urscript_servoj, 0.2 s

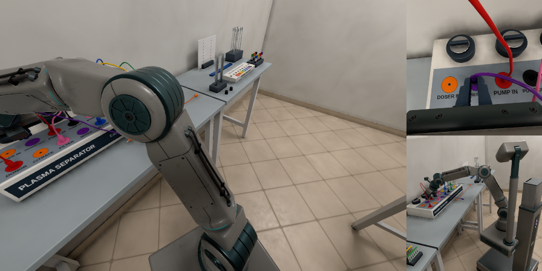R joints -21 23 32 80 -36 47 41, 566 421 128, 57 27 -77, 41 -91 -2, 11. Torso joints 285. Base. Camera -4 110 452, 64 -35 -69, -49 -87 0
servoj([-0.3664, 0.4084, 0.5652, 1.3882, -0.6353, 0.8225, 0.7086])
rq_move(229)
set_torso([0.285])
set_base([0.000, 0.000, 0.0000])

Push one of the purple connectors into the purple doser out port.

servoj([-0.3654, 0.4207, 0.5575, 1.3951, -0.6426, 0.8035, 0.7120])
rq_move(255)
set_base([0.000, 0.000, -0.0003])
